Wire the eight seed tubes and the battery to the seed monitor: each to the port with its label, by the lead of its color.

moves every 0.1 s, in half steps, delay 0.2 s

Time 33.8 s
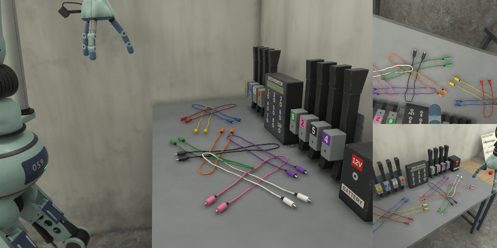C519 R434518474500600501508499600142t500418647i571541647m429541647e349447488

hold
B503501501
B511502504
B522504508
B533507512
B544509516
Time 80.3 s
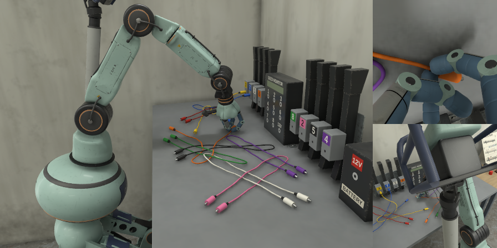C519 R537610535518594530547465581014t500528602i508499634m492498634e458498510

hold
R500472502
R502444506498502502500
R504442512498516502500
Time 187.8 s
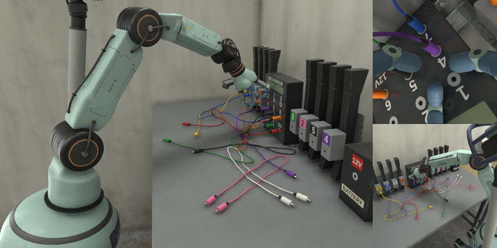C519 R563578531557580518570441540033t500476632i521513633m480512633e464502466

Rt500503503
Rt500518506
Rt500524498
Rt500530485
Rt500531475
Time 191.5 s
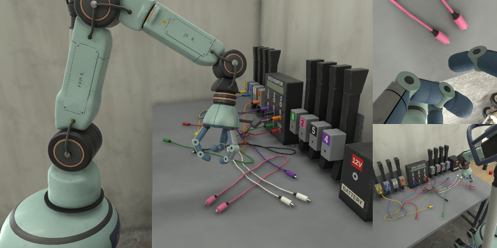C519 R511591420480594472447465422035t500529603i521512632m480512633e449490440

R496524490500508498500
hold
R500500500500500500500
hold
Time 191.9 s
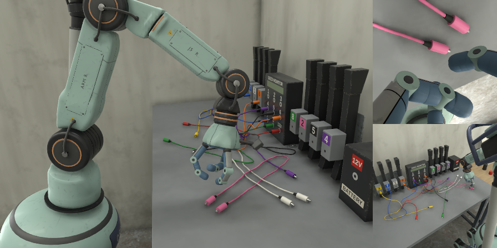C519 R509599416477594475437466430035t500529602i521512632m480512633e452491439

R500502500
R502518500
R504538502500498500500
R506544502500496500500
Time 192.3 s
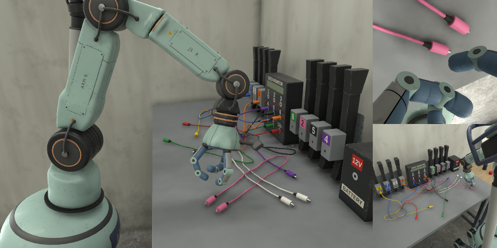C519 R509600416477594475437466430035t500529602i521512632m480512633e453491439

R504542502
R502532502
R502524502
hold
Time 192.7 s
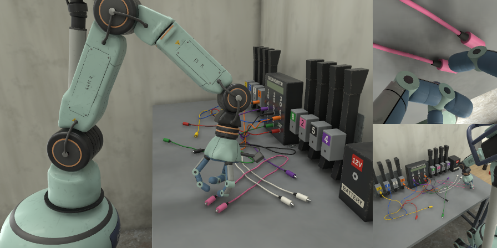C519 R510609417478594474439466429035t500529603i521512632m480512633e459494439

R500504500
hold
hold
Ri488493503m511493503
Ri487493501m513492500
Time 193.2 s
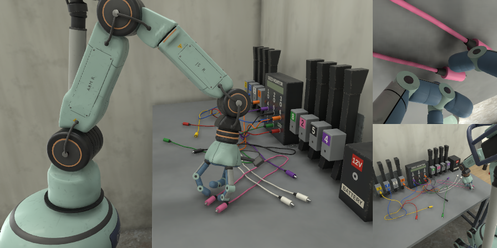C519 R510611417478594474439466429035t500529602i521512632m480512633e459494439

Ri486492498m514491498
Ri483491493m516490493
Ri484491491m516491491
Ri483492491m517493490
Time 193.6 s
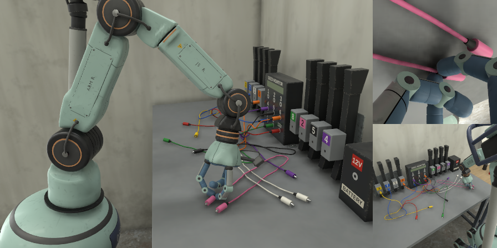C519 R510611417478594474439466429016t500529603i509504634m492503634e459494439

Ri484496491m517496490
Ri484498491m516499490
hold
hold
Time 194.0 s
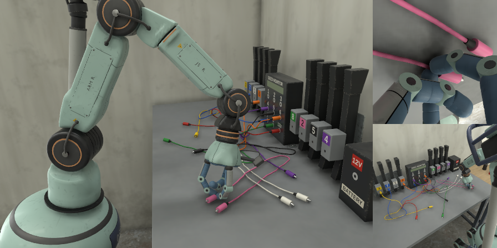C519 R510610417478594474439466429014t500529602i508499635m492498635e459494439

hold
R500478502500496500500
R500454504500488500500
R502446510500472500500
R506450518500458502500
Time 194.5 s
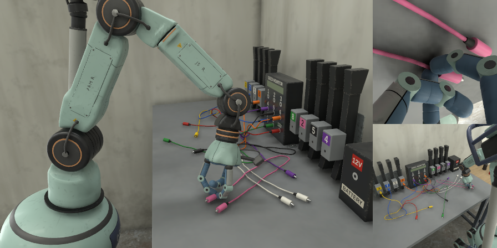C519 R510607417479594474440466427014t500529602i508499635m492498635e456492439

R510454530500448502500
R511460540500444500500
R513466550500440500500
R515472554500440500500
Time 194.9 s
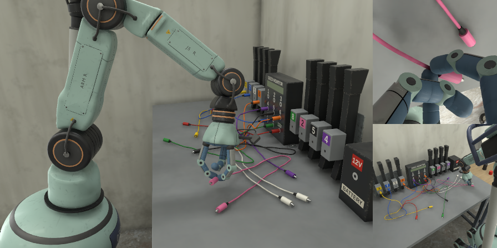C519 R512596423490594468472466410014t500529603i508499635m492498635e446489441

R517478558500440500500
R517480560500440500500
R517482558500438500500
R519484558500440500500
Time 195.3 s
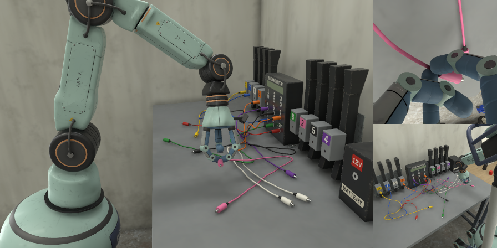C519 R515591434504594466510466407014t500529602i508499635m492498635e440487442

R519486558500440502500
R519486558502438500500
R517486558502438500500
R517488558500440500500
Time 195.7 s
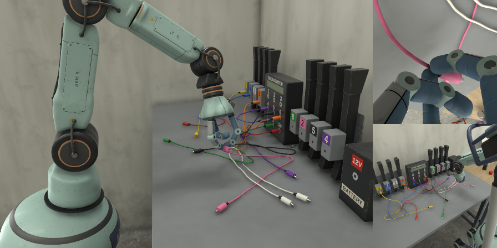C519 R520587449520594472556466424014t500529603i508499635m492498635e436486441

R519488558500440500500
R519486558502440500500
R519486558502440500500
R519488558500438502500
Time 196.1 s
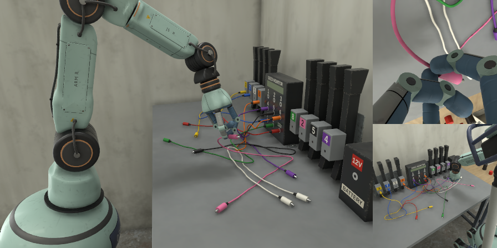C519 R524585460530594482581465452014t500529602i508499635m492498635e435485441

R519490556500438502500
R519488558502438500500
R519488556502440500500
R519488556500440500500
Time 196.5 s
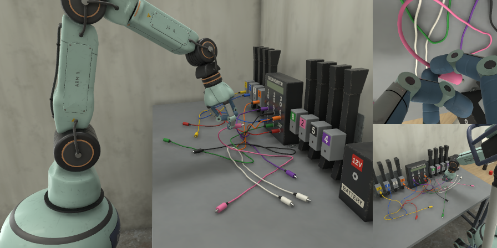C519 R528582473534594497594466494014t500529602i508499635m492498635e436486442

R519488558500438500500
R519488558500438500500
R521488556500438500500
R521488558500438500500
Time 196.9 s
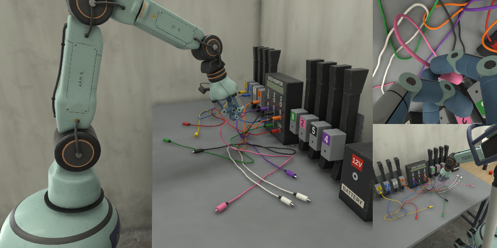C519 R532579486532594513587466535014t500529603i508499635m492498635e441487444

R519490554502440500500
R519490552502444500500
R519490548500452500500
R517490548500460500500
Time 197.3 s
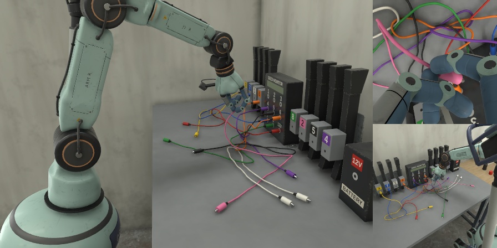C519 R536576499523594526562466570014t500529602i508499635m492498635e449490448

R521486564500476500500
R527484582
R527484584
R525484574
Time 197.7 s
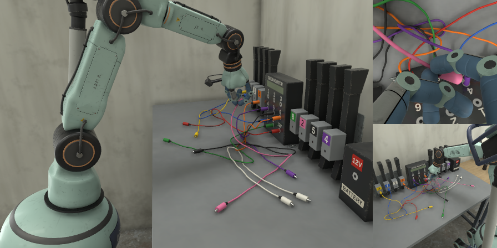C519 R540573512516594530544466583014t500529603i508499635m492498635e458495454

R519488558
R515492544502502500500
R514498518500514500500
R514504494498528500500
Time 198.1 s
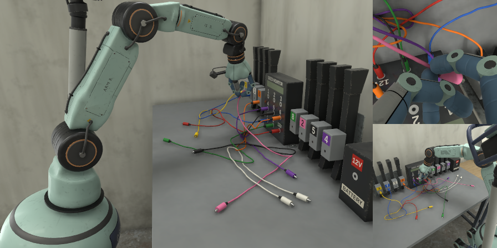C519 R545570528516594530544466583014t500529602i508499635m492498635e464500462

R512506484498534502500
R510508482498534502500
R512510484496534502500
R512508484496534504500
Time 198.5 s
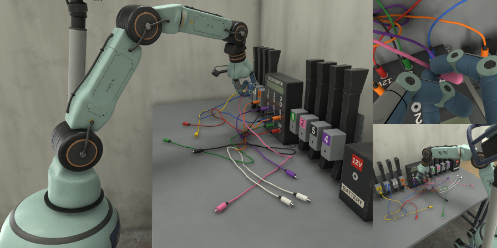C519 R548571527520595525561468573014t500529602i508499635m492498635e465501462

R512508484496534504500
R514508484496534504500
R514508486498534504500
R514508484498534504500
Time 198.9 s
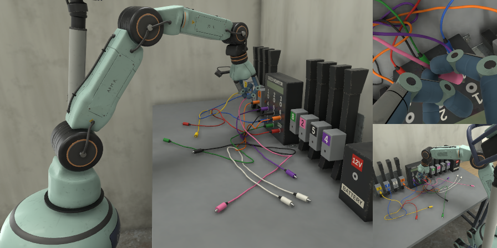C519 R551573523523596516578472556014t500529603i508499635m492498635e466502464

R514508484498534504500
R516508486498534504500
R518508488498534504500
R518508490498532504500
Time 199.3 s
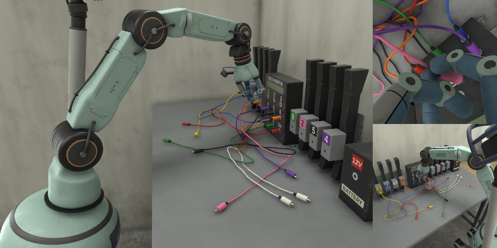C519 R554575519522597509591476534014t500529602i508499635m492498635e469505466

R520508492500526504500
R522506494500518502500
R516504496
hold
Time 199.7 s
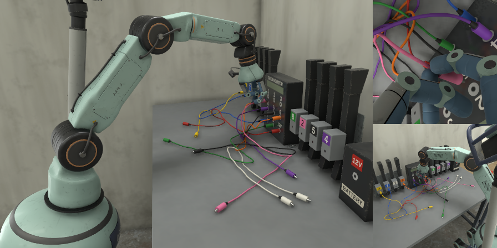C519 R558577517521598503597479514014t500529603i508499635m492498635e474510468

R500500500500500500500
hold
hold
hold
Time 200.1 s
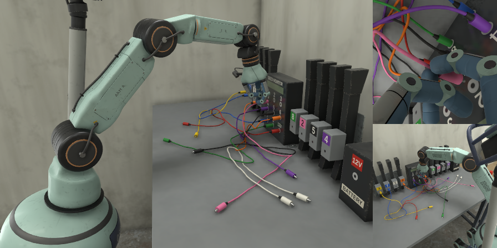C519 R560577517521598503597479512014t500529602i508499635m492498635e474510468

hold
hold
R506498498500494502500
R510494494502488504500
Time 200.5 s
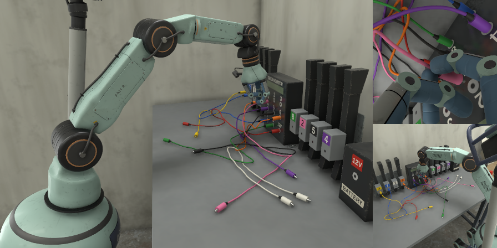C519 R560577517521598503597479512014t500529602i508499635m492498635e474510468

R512496496502490504500
R514498500
R514500502
R512502500
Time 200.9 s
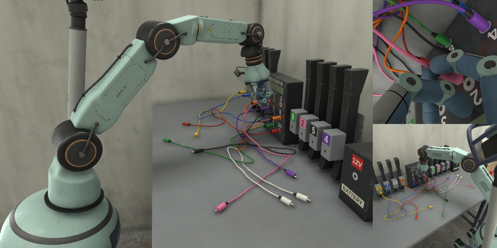C519 R562576517518598505597481518014t500529603i508499635m492498635e477513469

R510500500
R510498500
hold
hold
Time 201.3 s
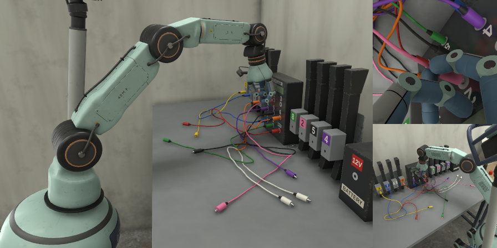C519 R564576517518598505597481518014t500529602i508498635m492497635e479515469

hold
R506498502502500482500
R510498502503500466500
R508494500505500462500
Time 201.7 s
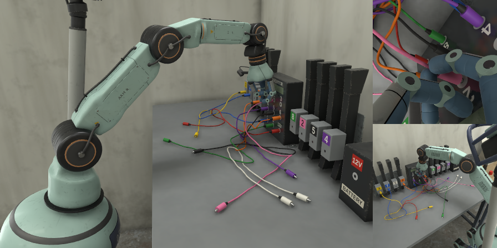C519 R565577517523597505596477518015t500529603i508497634m492496634e477512468

R512496502505500462500
R516498502505500460500
R516498504505500462500
R518496504502498476500m516505492
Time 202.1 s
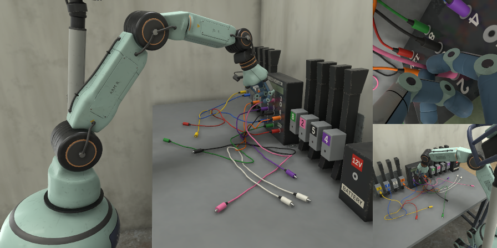C519 R567576517549587508585451516017t500529602i508494633m492493633e467503464

R522496504502498490500i484505494
R526498502i485507495m516508494
R526498502i484507494m516508493
R524498502m516509494
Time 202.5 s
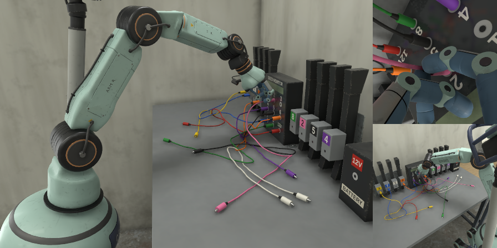C519 R569575518557581509580442516022t500529602i508490631m492488630e465502463

hold
hold
hold
R508500500
R496500500
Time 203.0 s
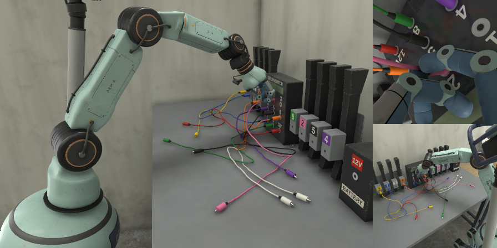C519 R569575518557581509580442516024t500529602i508488629m492486629e466502463

R486502498
R480502498
R486500498
hold
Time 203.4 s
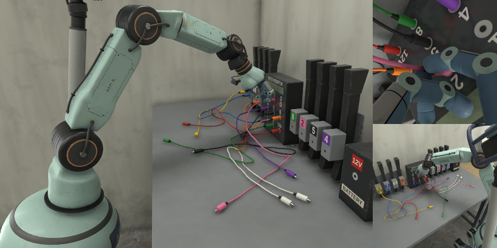C519 R567576517558581510579441516016t500529602i508495634m492494633e463500462

R496498500
hold
Rt500489514i499503497m501504498
R498498500t500462528i511511496m490511497
Rt500453526i517515495m484516496
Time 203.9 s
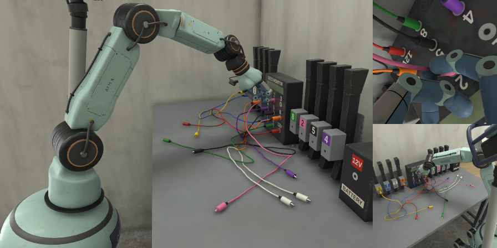C519 R566576517558581510580441516014t500528603i508499635m491498635e463499462

Ri516515496m484516496
R500500500t500475506i507506500m493508500
R500488500t500483503i500501502m500501502
R498474500t500486503i498498502
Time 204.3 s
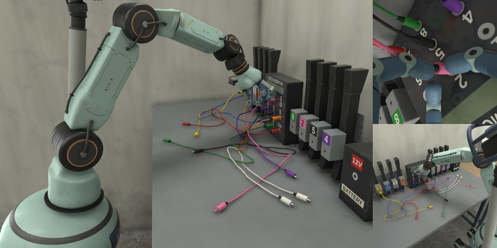C519 R565575517558581510579441515030t500484630i523513630m477513630e463499462

R494464498t500491502i498498501
R494462498t500501500
R494468500t500506499
R496480500t500507499
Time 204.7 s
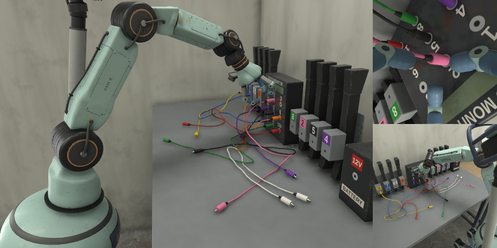C519 R565569517558581510580441516039t500468634i521512632m478513633e461498460

R498492500
Rt500503500
Rt500501500
hold
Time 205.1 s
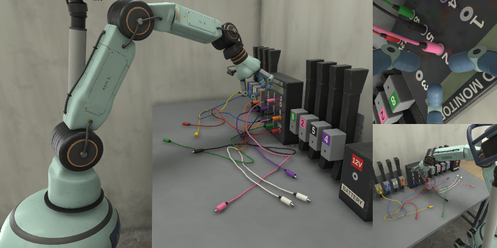C519 R564566517558581510579441516033t500475633i521512632m479512633e460497460

Rt500505503
Rt500519505
Rt500525497
Rt500531483
Rt500531474
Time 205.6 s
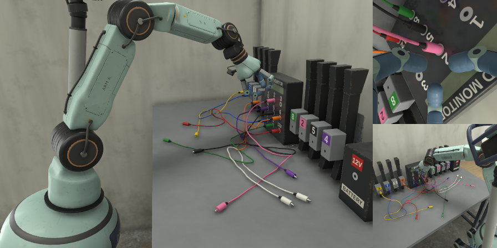C519 R564566517558581510579441516019t500497634i521512632m479512633e460497460

Rt500526472
hold
hold
hold
